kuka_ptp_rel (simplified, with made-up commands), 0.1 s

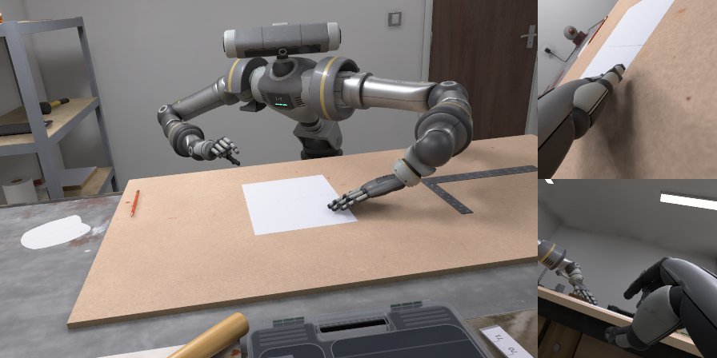R joints 82 63 -81 133 -131 -20 -155, 508 -3 23, 8 91 -40, 35 35 87, 25, tips 13 14 104, 13 65 105, 5 37 62, -8 34 56, -18 33 50. L joints -51 92 79 81 137 -67 -83, 615 483 -13, 15 -11 -98, -45 88 -16, 25, tips 46 -88 62, 22 -121 81, 3 -130 84, -15 -122 82, -34 -105 70. Torso joints 114. Camera 1432 867 444, -72 -59 -37, -61 79 -7

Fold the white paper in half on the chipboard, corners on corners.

R: GRIP(24.9)
L: PTP_REL {A1 0.61, A2 -1.21, A3 -0.41, A4 5.18, A5 -1.84, A6 2.59, A7 3.44}
L: GRIP(22.7)
L: SET_middle({middle_x 0.6, middle_y 1.3, middle_z 1.3})
